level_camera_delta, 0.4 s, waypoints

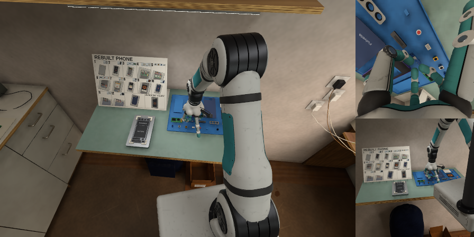R 83 779 592, 0 100 5, -100 0 9, 16, tips 0 -16 132, 112 -36 130, 10 13 132, -9 13 132, -112 -36 130. Base. Camera 817, 0 80 61, 100 0 0

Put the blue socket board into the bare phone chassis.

R500520500500500500496t500503498i498501502m498497498r502497498l502501502 B500500500
